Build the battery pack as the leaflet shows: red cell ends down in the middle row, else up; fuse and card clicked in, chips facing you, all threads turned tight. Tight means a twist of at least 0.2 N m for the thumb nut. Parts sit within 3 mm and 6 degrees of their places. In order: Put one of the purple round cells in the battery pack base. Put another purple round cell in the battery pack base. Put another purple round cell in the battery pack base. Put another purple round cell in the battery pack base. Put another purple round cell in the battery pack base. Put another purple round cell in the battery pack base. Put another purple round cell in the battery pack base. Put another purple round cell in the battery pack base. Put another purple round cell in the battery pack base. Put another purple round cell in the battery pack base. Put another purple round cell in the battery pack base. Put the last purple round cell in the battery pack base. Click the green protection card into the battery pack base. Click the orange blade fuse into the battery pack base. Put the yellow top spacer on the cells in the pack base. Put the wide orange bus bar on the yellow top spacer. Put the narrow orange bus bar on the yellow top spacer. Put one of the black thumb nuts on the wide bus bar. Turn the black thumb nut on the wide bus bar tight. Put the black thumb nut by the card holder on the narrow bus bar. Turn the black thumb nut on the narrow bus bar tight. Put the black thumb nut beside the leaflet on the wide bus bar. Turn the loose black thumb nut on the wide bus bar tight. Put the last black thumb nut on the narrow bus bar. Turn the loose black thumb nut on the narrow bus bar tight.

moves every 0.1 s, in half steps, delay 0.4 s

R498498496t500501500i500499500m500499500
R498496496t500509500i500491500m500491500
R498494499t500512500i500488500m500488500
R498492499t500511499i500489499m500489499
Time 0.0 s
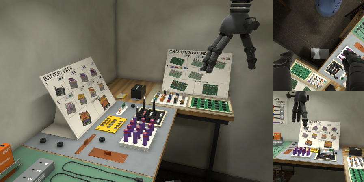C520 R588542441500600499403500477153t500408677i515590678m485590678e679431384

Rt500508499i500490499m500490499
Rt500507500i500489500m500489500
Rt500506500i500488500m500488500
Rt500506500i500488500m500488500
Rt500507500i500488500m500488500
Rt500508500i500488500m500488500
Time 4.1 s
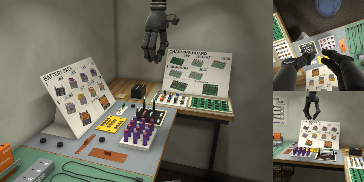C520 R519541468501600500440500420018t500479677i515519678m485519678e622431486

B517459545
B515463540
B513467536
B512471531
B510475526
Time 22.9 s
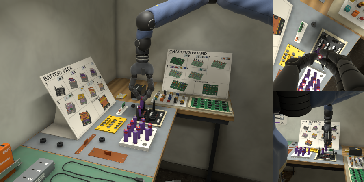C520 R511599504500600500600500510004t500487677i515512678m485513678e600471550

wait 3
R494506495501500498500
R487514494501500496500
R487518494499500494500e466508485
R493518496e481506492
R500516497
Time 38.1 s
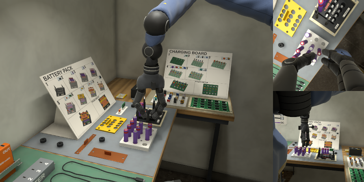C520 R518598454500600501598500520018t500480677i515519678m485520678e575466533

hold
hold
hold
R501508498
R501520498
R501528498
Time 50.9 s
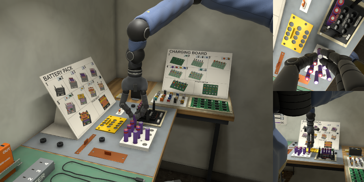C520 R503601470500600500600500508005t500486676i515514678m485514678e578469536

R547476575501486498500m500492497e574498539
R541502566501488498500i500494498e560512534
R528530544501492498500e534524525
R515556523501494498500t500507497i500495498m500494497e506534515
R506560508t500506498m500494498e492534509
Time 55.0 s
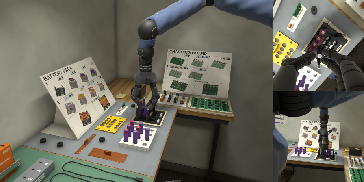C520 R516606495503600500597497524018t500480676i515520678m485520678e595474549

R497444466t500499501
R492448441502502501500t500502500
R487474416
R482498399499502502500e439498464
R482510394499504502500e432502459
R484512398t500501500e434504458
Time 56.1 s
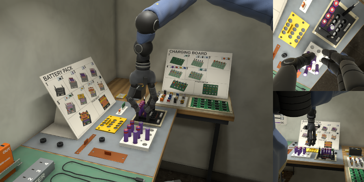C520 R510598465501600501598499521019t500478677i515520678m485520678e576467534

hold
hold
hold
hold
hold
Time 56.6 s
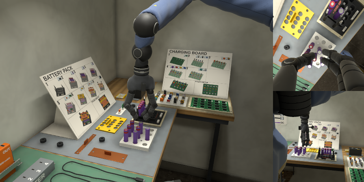C520 R509599456500600501598500520019t500479677i515520678m485520678e572468531

hold
R501508498
R503520500
R503530500
R500532500
R500524500e494516501
R501516498e496508499
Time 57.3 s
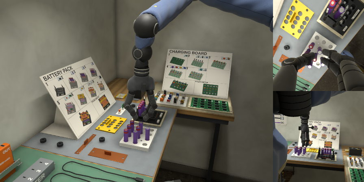C520 R509601456500600500598500520019t500479677i515520678m485520678e571469531

R503506497
hold
hold
Rt500506500i500495500m500495500
hold
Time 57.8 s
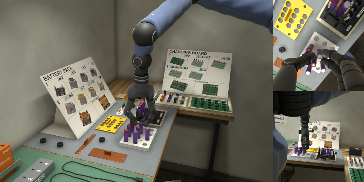C520 R509608456500600500598500520019t500479677i515520678m485520678e570472531

Rt500506500i500495500m500495500
Rt500506500i500495500m500495500
Rt500501500i500495500m500498500
Ri500494499m500500499
Rt500500499i500493499m500500499
Rt500504498i500498499m500498499
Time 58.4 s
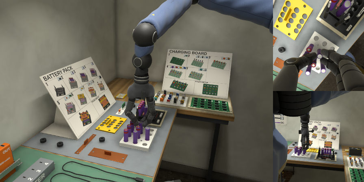C520 R509608456500600500598500520009t500484677i515516678m485516678e570472531

Rt500508497i500496498m500495499
Rt500510496i500494497m500493498
Rt500509497
hold
hold
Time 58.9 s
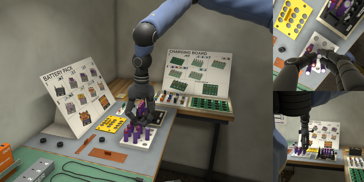C520 R509608456500600500598500520007t500484677i515512679m485514678e570472531

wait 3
R501488498
R501474498
R505452512
R511428533
R517422558
R523436579e576472543
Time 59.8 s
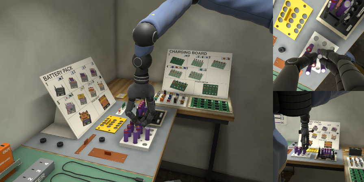C520 R509606456500600500598500520005t500486677i515512678m485513678e571471531

R525448591t500509497i500492497m500493498e581478544
R524452596t500508497i500493497e582488545
R524456596t500509496i500492497m500493497e582494542
R526460597t500508497i500493497e579500540
R525480586t500509496i500492497e564506533
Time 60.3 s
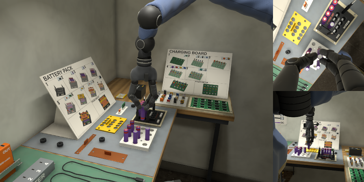C520 R512591468499600500598501520005t500486677i515512678m485513678e584464539

R519512571t500510496m500492497e543518526
R511548546i500491497e514534517
R505570519t500509496i500492497e494540510
R500570503t500510496i500491497e485536506
R501548496
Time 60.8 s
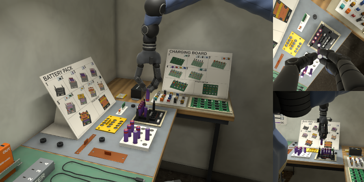C520 R518582496499600499598501520004t500486677i515512678m485513678e607463551

R503522497
R503506497
Rt500507497i500494497m500494498
hold
hold
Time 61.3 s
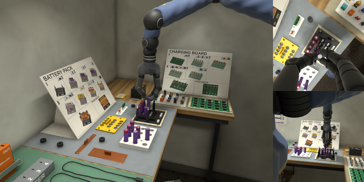C520 R519598500500600500598500520004t500486677i515512679m485513678e605470552

hold
hold
hold
R497504497500500497500
R491512495
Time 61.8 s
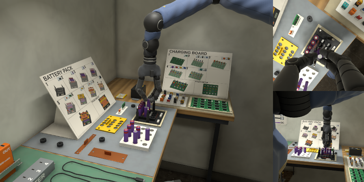C520 R519599500500600500598500520004t500486677i515512678m485513678e605471552

R490516494500498497500
R494516495
R500516497501500498500
R501514498
R501512498
R501510498
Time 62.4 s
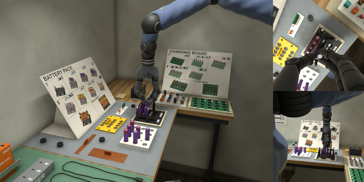C520 R518601500502600500598498520004t500486677i515512678m485513678e602472551

hold
hold
R501496496
hold
hold
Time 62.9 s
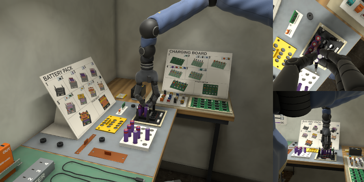C520 R517606500503600500598497520004t500486677i515512678m485513678e599474551

hold
Rt500504499i500497499m500496499
Rt500500501i500499500m500499500
Rt500498500i500501500m500501500
Rt500497500i500503500m500503500
Rt500496499i500504500m500504500
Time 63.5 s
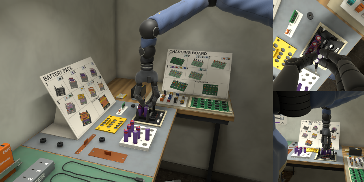C520 R517606500502600500598498520005t500486677i515512678m485513678e599474551

Rt500495500i500507500m500506500
Rt500496499i500506499m500506499
Ri500505499m500505499
Ri500502500m500501500
Ri500500501m500499500
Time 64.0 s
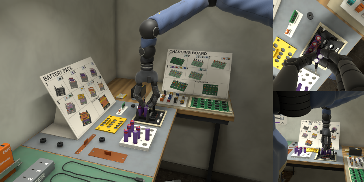C520 R517606500502600500598498520014t500481677i515517678m485518678e599474551

Ri500499500
Rm500498500
R501488498i500499500
R503472497
R501460483e504482498
R499454460e492476491
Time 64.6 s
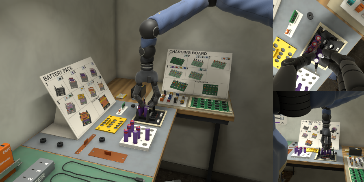C520 R517606500502600500598498520019t500479676i515520678m485520678e599474551

R497464432500500500500e474478481
R497484404500500500500e455486473
R496498390e439498467
R495502384499500502500e434500463
R498504384e434502460
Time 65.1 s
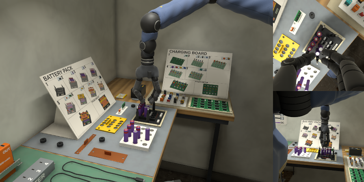C520 R517597492502600500598498520018t500479676i515520678m485519678e598469548

R498502384499500502500e432498454
R499502389499500502500
R496500395
R497500417
R499500442499500502500
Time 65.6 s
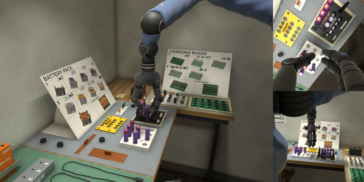C520 R516598463501600501598499520018t500479676i515520678m485519678e579467537

R502500470
R503498487
hold
hold
hold
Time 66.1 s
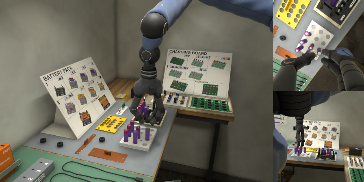C520 R515599444500600500598500520018t500479676i515520678m485519678e567467527

hold
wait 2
R501508498
R500520500e496512502
R500530500
R501530498
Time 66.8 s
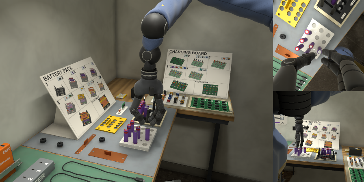C520 R515599444500600500598500520018t500479676i515520678m485519678e567468527

R504526498
R501516498
R501506498
hold
hold
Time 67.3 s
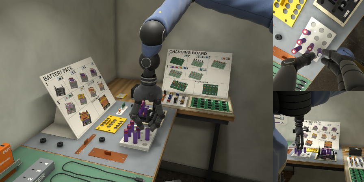C520 R515606444500600500598500520018t500479676i515520678m485519678e565472527

hold
Rt500504500i500495500m500496500
hold
Rt500504500i500494499m500496500
Rt500504500i500494499m500496500
Rt500504500i500495500m500496500
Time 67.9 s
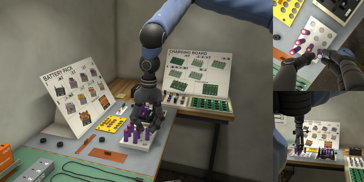C520 R515607444500600500598500520017t500480676i515519678m485519678e565473527

Rt500499500i500496500m500496500
Rt500499500i500495500m500501500
Rt500502499i500499499m500499499
Rt500507498i500498499m500497499
Rt500509497i500495497m500494498
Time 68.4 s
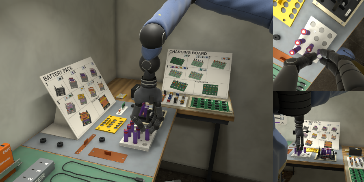C520 R515607444500600500598500520007t500484677i515512678m485514678e565472527

hold
hold
Ri500494498
hold
hold
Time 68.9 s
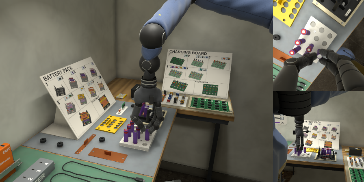C520 R515607444500600500598500520005t500485676i515511678m485513678e565473527

Rm500494498
R500488497
R501472496t500507498
R503446503t500508497
R504418514i500493498e537452512
R506412536e555448525
R509428567t500508497i500493497m500493497e571466543
R511454596t500509496i500492496e580486554
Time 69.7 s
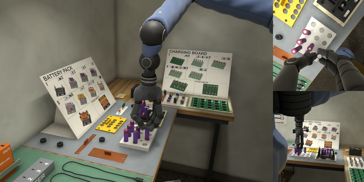C520 R515602444500600500598500520005t500485677i515511678m485513678e567469527

R511472608e583500556
R511482608i500493497e580508554
R511482608e577508549
R511482608e575510544
R513482610e574508539
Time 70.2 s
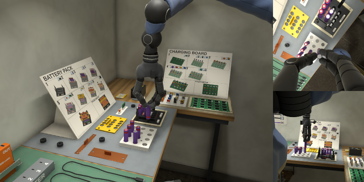C520 R517586464500600499598501520004t500485676i515511678m485512678e586461539

R514494605
R510510597
R508538575
R504564542
R502568517e489536507
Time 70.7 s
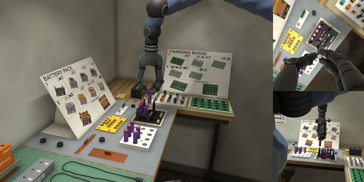C520 R520583494500600499598501520004t500485676i515511678m485512678e607463551

R500548503e489520501
R503524497
R504508495
hold
hold
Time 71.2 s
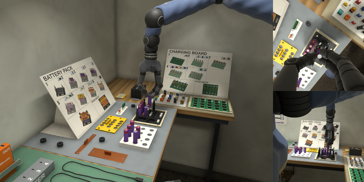C520 R521597506500600499598500520004t500485676i515511678m485512678e609471554

hold
hold
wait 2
R495504496501500498500
R491512495
R491518495500500497500
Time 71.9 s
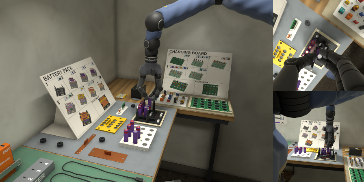C520 R521599506500600500598500520004t500485676i515511678m485512678e609472554

R494516498
R498514499
R501514498
R503514497
R501510496
R500504497
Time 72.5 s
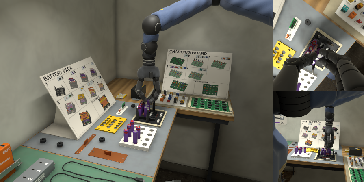C520 R519603505502600500598498520004t500485676i515511678m485512678e605474553

hold
hold
hold
Rt500504499i500497499m500496499
Rt500499500i500499500m500499500
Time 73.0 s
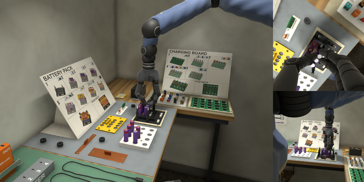C520 R519606505502600500598498520004t500485676i515511678m485512678e604475553

Rt500499500i500501500m500502500
Rt500498500i500503500m500503500
Rt500497500i500504500m500504500
Rt500495500i500507500m500505500
Rt500497500i500508500m500505500
Rt500498500i500507500m500504500
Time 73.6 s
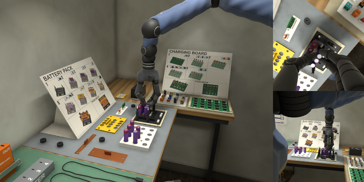C520 R519606505502600500598499520008t500483677i515512678m485514678e604475553

Ri500503500m500502500
Ri500499500m500499500
Rm500499500
Ri500499500
R501488496
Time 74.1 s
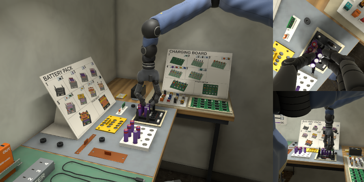C520 R519606505502600500598499520019t500479677i515521678m485520678e604475553

R502474494501502498500
R497462482501510498500
R492454460500520500500e486480488
R486462439500532500500e472482484
R483480426500540500500e457494480
R481496419500544500500e450502476
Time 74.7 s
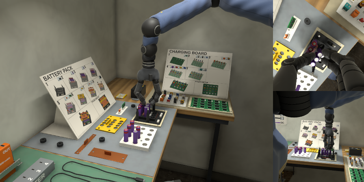C520 R519603505502600500598498519018t500479677i515520678m485519678e604473553

R481502419500544500500
R481500419499544502500
R483498418499546502500
R484500419499546502500e448510472
R483500418500544500500e444504467
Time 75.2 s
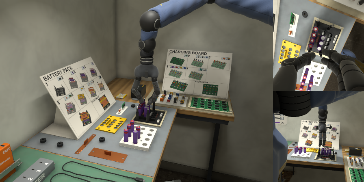C520 R515598487502600500599498486018t500479677i515520678m485519678e593471546

R483500418500544500500e443506463
R483500421499544502500e449510465
R481500419499544502500
R483500421499544502500
R484500422500544500500
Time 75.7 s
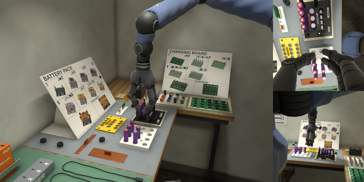C520 R510598466501600500585499447018t500479677i515520678m485519678e578472537

R484498429500538500500
R488500443500530500500
R494500461499520502500e478506479
R497498479499512502500
R499496492
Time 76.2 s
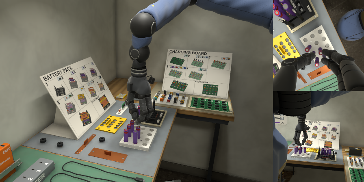C520 R505599446500600500557500418018t500479677i515520678m485519678e563474526

hold
hold
hold
hold
hold
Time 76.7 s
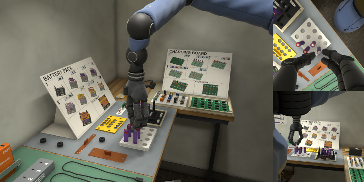C520 R503599439500600500545500411018t500479677i515520678m485519678e560474522

hold
R503508497
R501520498
R501530498
R501532498
R501526498
R501516498
R503506497
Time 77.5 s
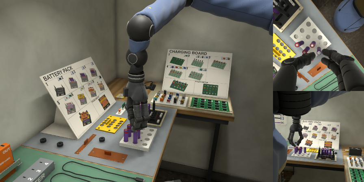C520 R503601439500600500545500411018t500479677i515520678m485519678e560476523

hold
hold
R501498498
hold
hold
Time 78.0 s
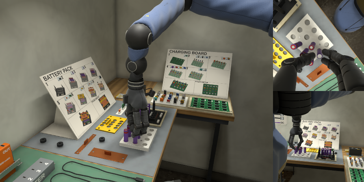C520 R503608439500600500545500411018t500479677i515520678m485519678e558480523

Rt500505500i500495500m500495500
hold
Rt500505500i500495500m500495500
Rt500505500i500495500m500495500
Rt500501500i500495500m500495500
Rt500502499i500499499m500499499
Rt500506497i500497498m500497498
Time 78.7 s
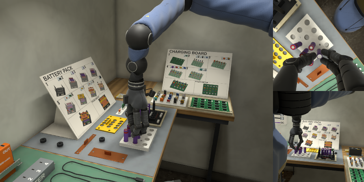C520 R503608439500600500545500411010t500483677i515516678m485516678e558480523

Rt500510495i500495497m500495497
Rt500510496i500493497m500493497
hold
hold
hold
hold
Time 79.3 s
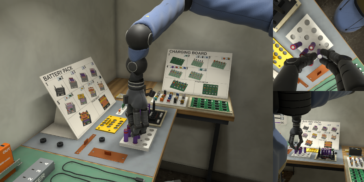C520 R503608439500600500545500411006t500486676i515514678m485513678e558480523

hold
R501488498
R501472498
R503446497e512468502
R503418497e519450503
R503406503500502500500e527430502
R507416516501506498500e533420499
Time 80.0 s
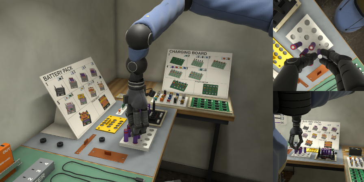C520 R503606439500600500545500411005t500486676i515514678m485513677e559479523

R514442540501512498500e542442515
R519470568500522500500e557486545
R525492589498528499500e565510559
R527498596498530499500e569514561
R528496594501530498500e569514558
